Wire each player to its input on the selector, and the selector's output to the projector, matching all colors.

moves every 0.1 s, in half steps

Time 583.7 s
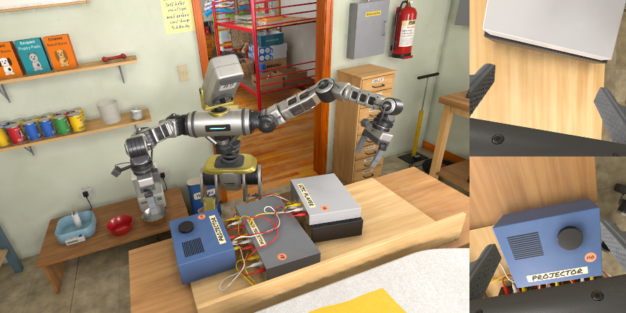C527 R411654473500600500466500594110e393622539 L608657525463593496487499599109e585603585

hold
hold
hold
hold
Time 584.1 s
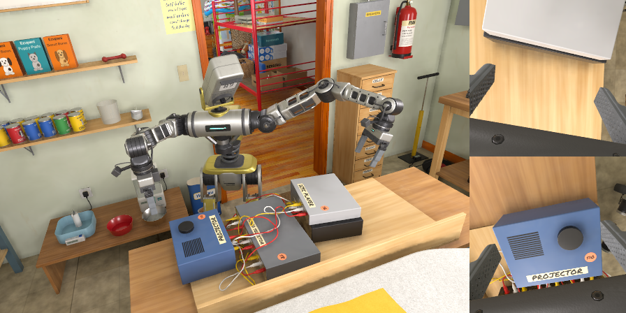C527 R411654473500600500466500594110e393622539 L608657525463593496488499599109e585603585

hold
hold
hold
hold
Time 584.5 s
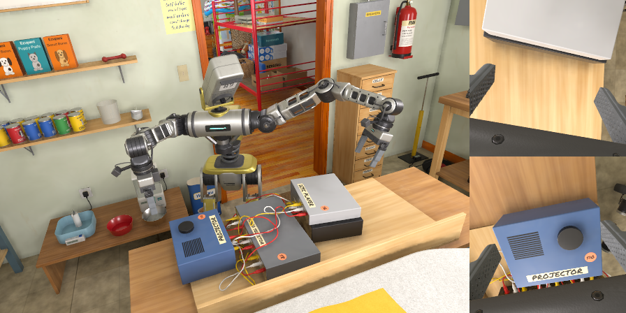C527 R411654473500600500466500594110e393622539 L608657525463593496487499599109e585603585

done
